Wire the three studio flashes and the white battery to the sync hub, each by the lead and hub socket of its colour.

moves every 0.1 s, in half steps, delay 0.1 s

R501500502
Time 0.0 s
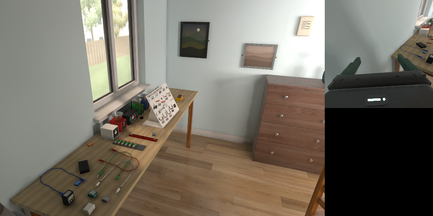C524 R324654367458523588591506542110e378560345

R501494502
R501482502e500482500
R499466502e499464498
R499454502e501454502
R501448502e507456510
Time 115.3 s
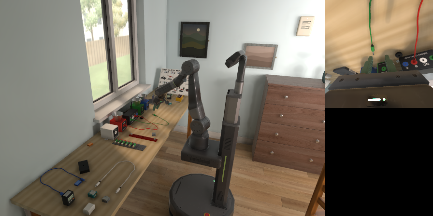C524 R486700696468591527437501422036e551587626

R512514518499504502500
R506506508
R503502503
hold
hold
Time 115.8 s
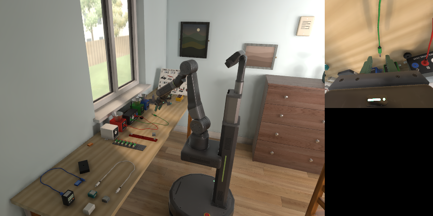C524 R489704701468590528434500425039e549588630

hold
hold
hold
R501500498
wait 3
R498508499500500500497
R494520498500502500492
R492532500
R489538501502502501489
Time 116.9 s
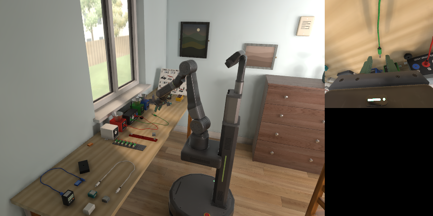C524 R489706701468591528434500425039e547589631

R491538504
R491532504500502500500
R492528506
R492524508
R494522507
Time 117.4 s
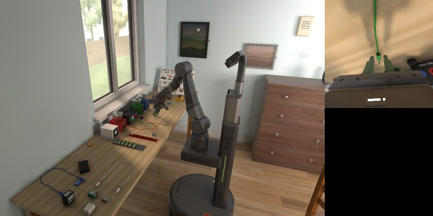C524 R486716702468590529433500426028e540593637

R495518505
hold
hold
R500500500500500500472
hold
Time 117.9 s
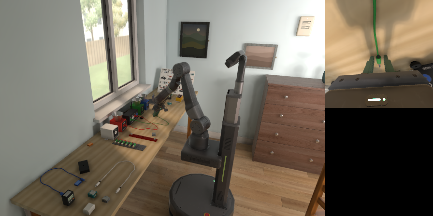C524 R484720704468590529433500426028e537595639

hold
hold
hold
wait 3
R501490498502496501500
R499476498502492499500
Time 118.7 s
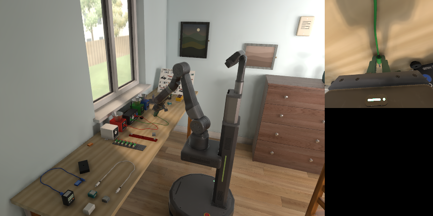C524 R484719704468590529433500426014e536595639

R496464499503488497500
R491460502503484497500
R482472505502480499500
R475484508499480502500
R471492508498480501500
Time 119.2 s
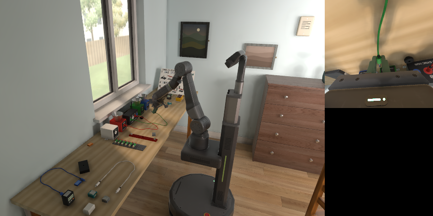C524 R481712704466590526444503417014e540593637

R471492507498480501500
R471494507499478502500
R471494507499478502500
R469492508498482501500
R469492508498484501500
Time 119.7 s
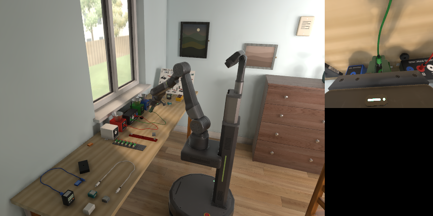C524 R473710707461590517461501408014e537595640

R475496508499490502500
R481498507
R489498503
hold
R501498498
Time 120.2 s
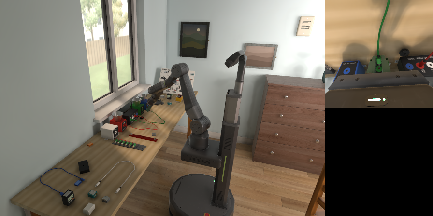C524 R467710709459590514466500406014e534597643

hold
hold
R502498499
R502496501
hold
R502498499
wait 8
R503498497
hold
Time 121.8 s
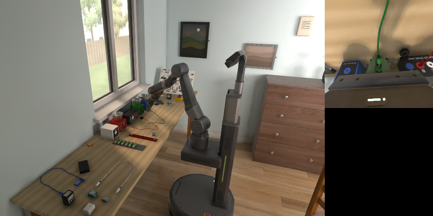C524 R468710709459590514466500406014e534597643

R501496498
hold
R501498498
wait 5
R500500500
hold
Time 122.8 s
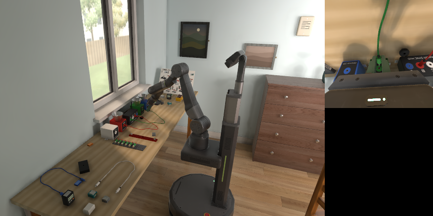C524 R468710709459590514466500406014e535597643

hold
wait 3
R502498501
hold
hold
hold
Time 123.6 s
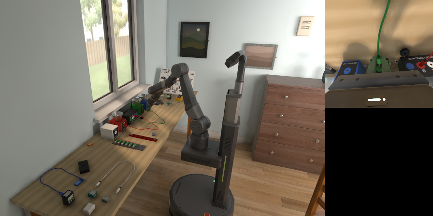C524 R467710709459590514466500406014e534597643

R498498499
R496498501
R495498505
R495496505
R493496504
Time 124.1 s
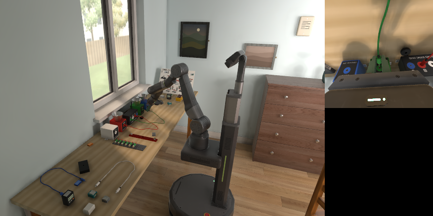C524 R466710710459590514466500406014e534597644

R491498502
R491500502
R491498502
R491498502
R491498504
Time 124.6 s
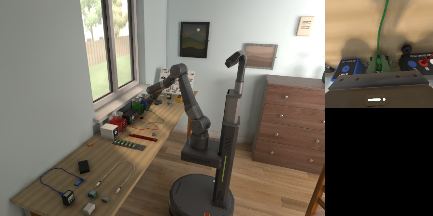C524 R464710711459590514466500406014e532598645

R491498504
R491498502
R491498502
R489498503
R488498505
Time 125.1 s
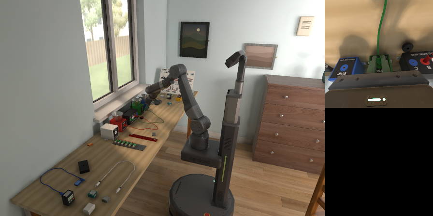C524 R462710712459590514467500406014e531599645

R488498505
R488498505
R486498504
R484500506
R481500507
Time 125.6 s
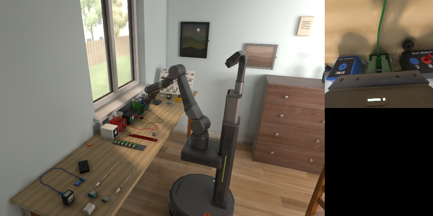C524 R460710712460591514467499406014e529600646

R481500507
R481498507
R484500506
hold
hold
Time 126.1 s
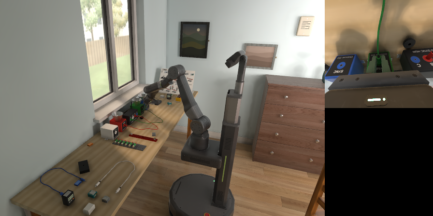C524 R458709713460591514467499406014e528601647

R493500502
R498500501501500502511
R500500500
hold
hold
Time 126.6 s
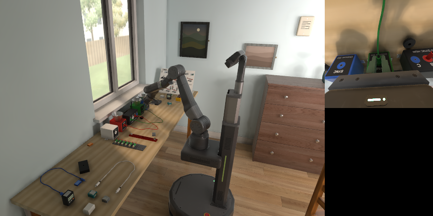C524 R458709713460591514467500406014e528601647

hold
hold
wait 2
R501496498
R507484496
R514472494
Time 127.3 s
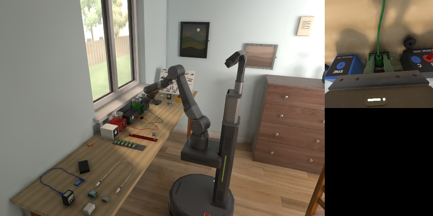C524 R457710713459590514467500406025e528601647

R524454490502498501500
R531442484504496499503
R537446473508486494500
R541458464513476489505
R542470462516470488500
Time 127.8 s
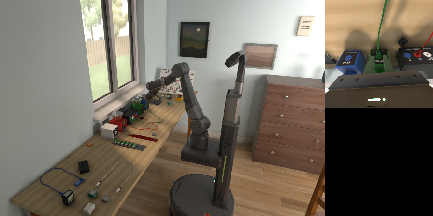C524 R464698710460590515471503404025e537595640

R540474459518468486500
R540476461518468486500
R540476461516468486505
R540476461516468486500
R540476461518470488500
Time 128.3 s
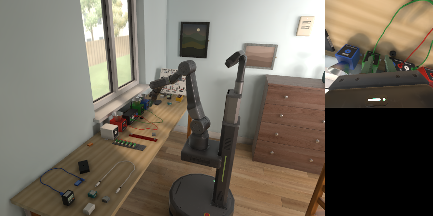C524 R475691700466592519501521402035e547589629

R538476461518470488500
R537478465516472488503
R531480469513476489500
R526484474510480493500
R517488482508486494500
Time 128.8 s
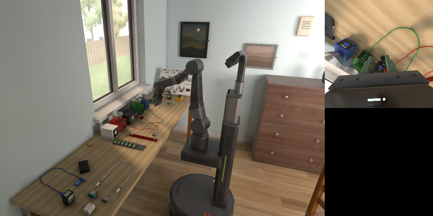C524 R485685691470592525529534411038e559585619

R511494489505490495500
R504496495
hold
hold
hold
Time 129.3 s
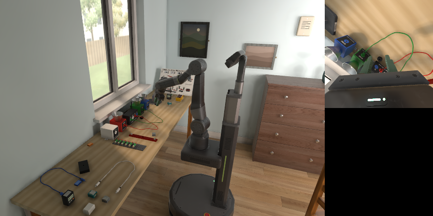C524 R487684688471592526538536415038e562584617

B500503500
B500511500
B500523500
B500535500
B500546500
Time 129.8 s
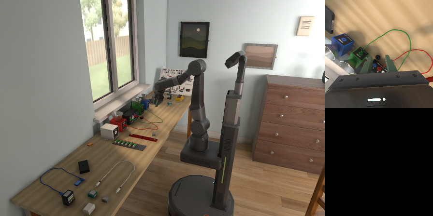C524 R485684682471592526538536415038e561584612

B500554500
B500560500
B500564500
B500566501
B500565501
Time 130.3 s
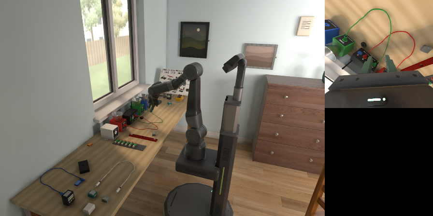C524 R475684653471592526538536415038e551584585

B500562500
B500557500
R502500501 B499550500
B499541500
B500530500
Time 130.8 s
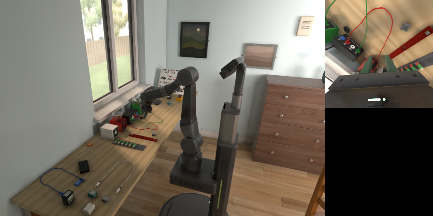C524 R464684623471592526538536415038e540584554

B501518500
B500507500
hold
hold
hold
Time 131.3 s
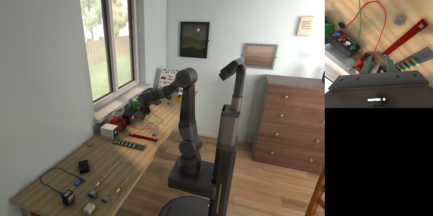C524 R463684617471592526538536415038e538584546

hold
R496500486498498499500
R491502473498494499500
R484502452496490499500
R478504436494488500500
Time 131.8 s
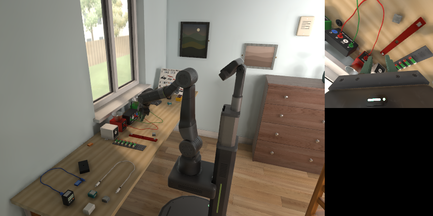C524 R461684613471592524540535415038e538584546

R471504419492484500500
R466504405490482499500
R464506397490480499500
R463506394490480499500
R461506394488478499500
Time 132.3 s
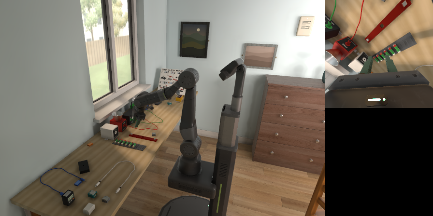C524 R453686589469594512553528420038e540584542

R462506392488478499500
R464508392488478499500
R464506392488478499500
R461506394488480499500
R461506394488480499500
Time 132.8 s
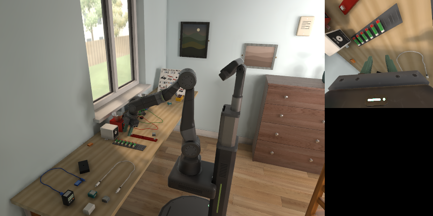C524 R443687561469595497569520430038e538584540

R463506394488478499500
R464506392488478499500
R464506392488478499500
R463506394488478499500
R463512394488480499500
